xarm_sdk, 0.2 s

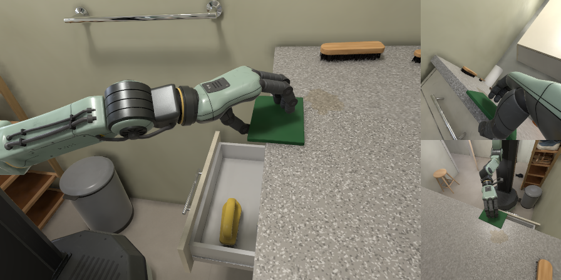R 670 226 921, 54 34 -77, 65 41 64, 61, tips 20 16 149, 27 95 150, 5 97 150, -16 96 145. Camera 688 -217 1231, -22 73 -64, 97 22 -9
arm.set_servo_cartesian([669.5, 226.3, 921.3, 140.2, 0.1, 122.0])
arm.set_gripper_position(451)
arm.move_thumb(19.8, 16.1, 148.6)
arm.move_index(26.7, 95.3, 149.7)
arm.move_middle(5.1, 97.3, 149.9)
arm.move_ring(-16.4, 96.4, 145.3)

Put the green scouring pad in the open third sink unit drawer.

arm.set_servo_cartesian([668.6, 226.1, 924.2, 140.1, 0.1, 122.0])
arm.set_gripper_position(357)
arm.move_thumb(19.8, 23.1, 148.6)
arm.move_index(26.8, 91.0, 150.0)
arm.move_middle(5.1, 87.3, 149.8)
arm.move_ring(-16.3, 90.9, 145.3)
